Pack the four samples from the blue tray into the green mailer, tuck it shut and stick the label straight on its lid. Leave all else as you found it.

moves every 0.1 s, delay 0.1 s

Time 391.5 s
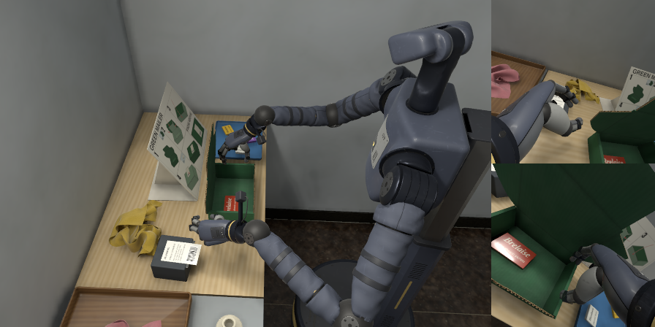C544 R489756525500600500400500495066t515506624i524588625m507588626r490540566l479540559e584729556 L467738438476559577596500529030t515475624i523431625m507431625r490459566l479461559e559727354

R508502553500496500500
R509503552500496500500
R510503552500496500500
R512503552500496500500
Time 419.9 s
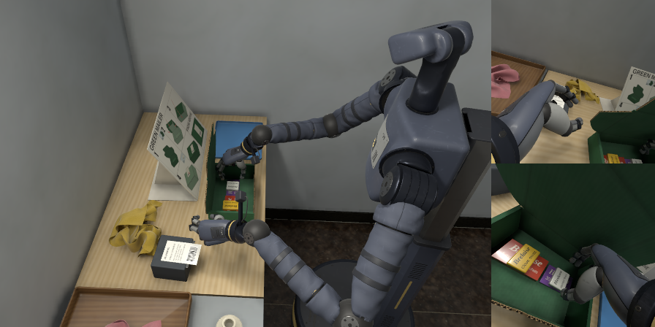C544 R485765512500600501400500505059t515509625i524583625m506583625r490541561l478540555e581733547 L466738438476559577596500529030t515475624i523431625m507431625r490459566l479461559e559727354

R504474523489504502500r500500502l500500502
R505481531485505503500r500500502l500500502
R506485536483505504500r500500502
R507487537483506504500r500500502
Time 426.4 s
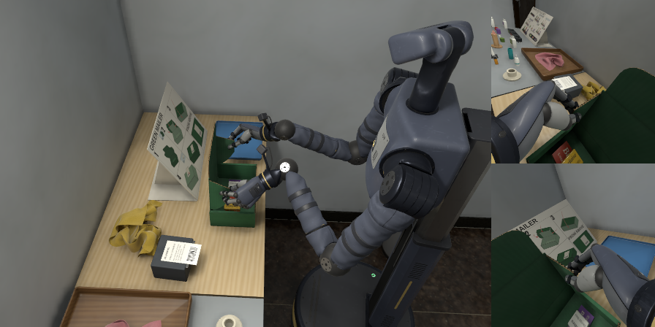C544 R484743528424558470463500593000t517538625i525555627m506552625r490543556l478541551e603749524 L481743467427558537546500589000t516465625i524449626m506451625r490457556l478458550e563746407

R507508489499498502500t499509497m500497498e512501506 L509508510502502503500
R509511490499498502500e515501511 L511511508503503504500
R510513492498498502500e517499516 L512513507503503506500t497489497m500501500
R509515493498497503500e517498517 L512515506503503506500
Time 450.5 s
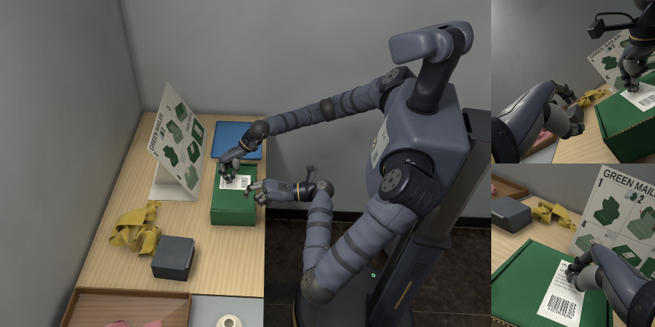C544 R483764504497594466400499506000t516542623i523549625m506546622r490543556l478542551e579724559 L505743461436576507576565494050t515486624i523421625m506421625r490460566l478461560e544731376

R521508500t500503499i500498499m500502502r500501499l500500499 L501490466498502494500e503478462
R521509500i500499499r500500501l501499501 L501493477498502496500e503483474
R521509501t500502499m500502502r500499503l501499502 L500497489
R522509501l501499503
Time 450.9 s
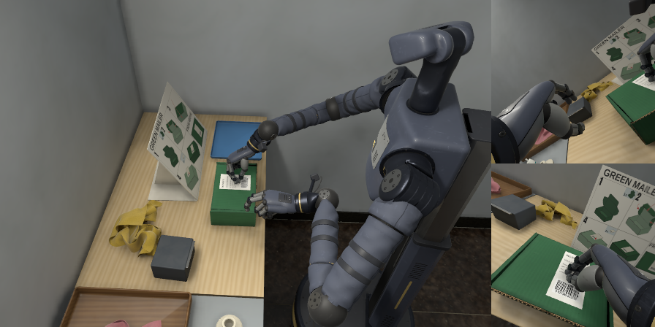C544 R491764503496594466400498506000t516541624i524550625m506547622r490543556l478542551e585725562 L506739446443581508581558489050t515486624i523421625m506421625r490460566l478461560e545722359

R521509500r500499503
R521508500l500499502
R520506500
R517502500
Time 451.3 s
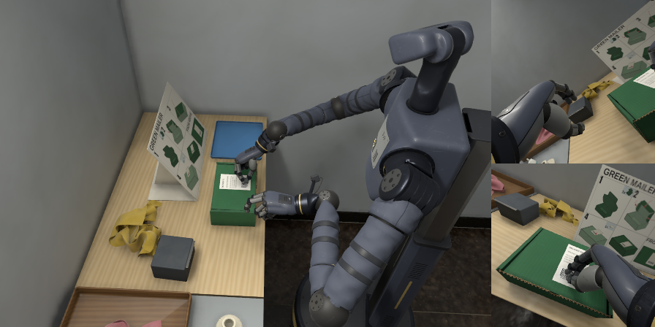C544 R498764503497594466400498506000t516541623i524550625m506547622r490541560l478541554e591726564 L506739445443582507581558489050t515486624i523421625m506421625r490460566l478461560e545721358

R512496500
R507491500i499498500m500501502
R502491500t500503500
hold
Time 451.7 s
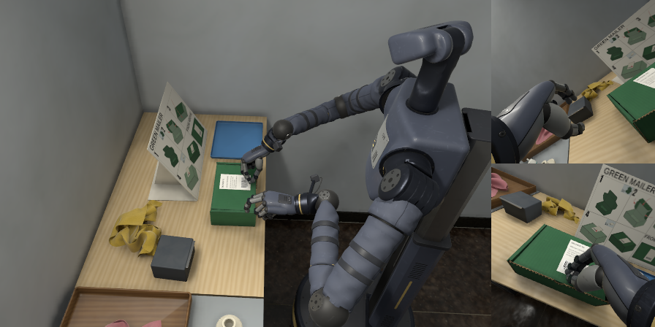C544 R503762503498594466400500506000t516541623i524550625m506548624r490541560l478540555e594725566 L506739445443582507581558489050t515486624i523421625m506421625r490460566l478461560e545721358

R500499500
hold
hold
hold
L501500500
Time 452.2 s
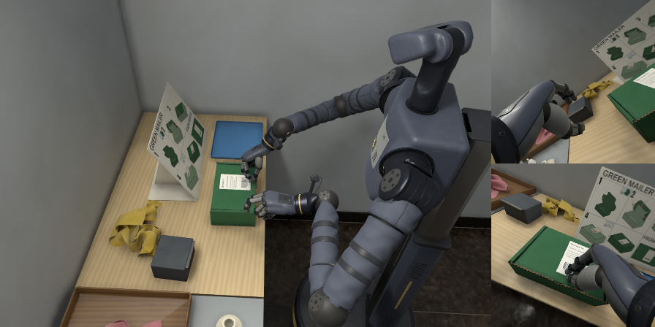C544 R503761503498594466400500506000t516541624i524550626m506548624r490541560l478540555e594725567 L506739445443582507581558489050t515486624i523421625m506421625r490460566l478461560e545721358

hold
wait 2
R501491504502500501500t500500499i500500499m501503500r500500501
R502481510504500503500t499489501i502511502m501514502r500500502l501500502
R503469516507500505500t499477501i502526502m501522502r500499505l500500502
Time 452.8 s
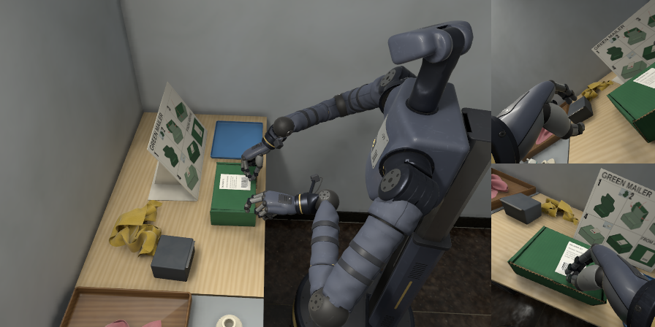C544 R504759504497595468400499506000t516541624i524551625m506550624r490541561l478540555e594724567 L506739445443582507581558489050t515486624i523421625m506421625r490460566l478461560e545722358

R505463521509500506500t499475500i500526500m500522500r500499505
R506463527510500507500i499516498m500518499r500499503l500500502
R507470534510499507500i498507498e513476524
R508480540510499507500i499503499r500500501e522475525
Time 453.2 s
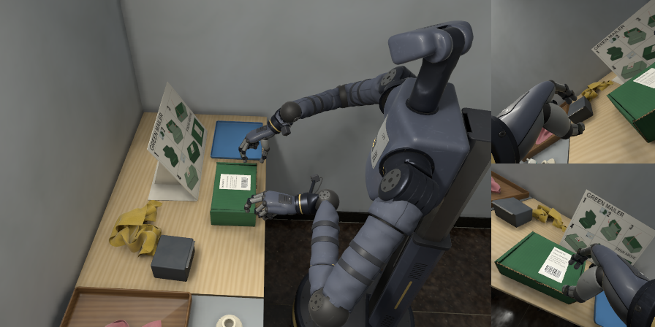C544 R506744515488597480401489505046t515516624i524577626m507577625r490540566l478540558e596718573 L507739445443582507581558489050t515486624i523421625m506421625r490460566l478461560e545722358

R509489545510500507500l500500501e529476524
R510495545509500507500
R509497543509500506500
R507498534507500505500l501499501 L500499499
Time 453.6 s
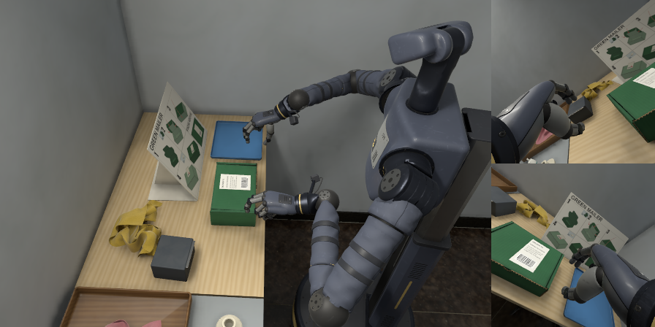C544 R509740534478597494402478502051t514514624i524579625m507579625r490540566l478540559e607708583 L507739445443582507581558489050t515486624i523421625m506421625r490460566l478461560e545722358

R505499523505500503500
R502499512
hold
R500500500500500500500
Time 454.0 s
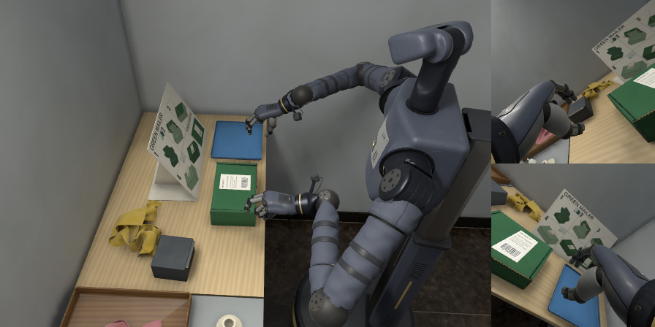C544 R511739543474597500403474501051t514514624i524579625m507579625r490540567l479539560e614702587 L507739445443582507581558489050t515486624i523421625m506421625r490460566l478461560e545721358

hold
hold
hold
hold
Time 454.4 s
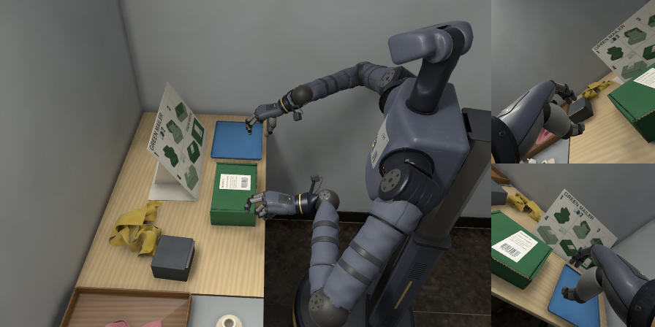C544 R511739543474597500403474501051t514514624i524579625m507579625r490540567l479539560e614702587 L507739445443582507581558489050t515486624i523421625m506421625r490460566l478461560e545721358

hold
hold
hold
hold
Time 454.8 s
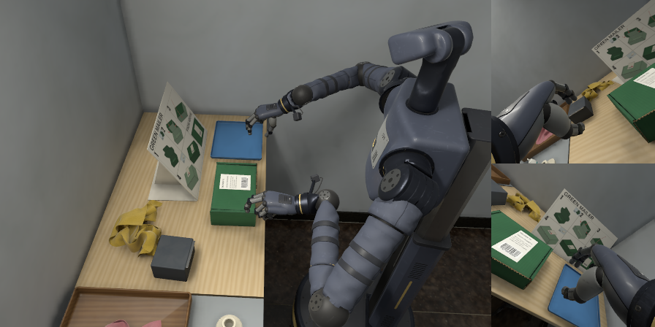C544 R511739543474597500403474501051t514514624i524579625m507579625r490540567l479539560e614702587 L507739445443582507581558489050t515486624i523421625m506421625r490460566l478461560e545721358

done
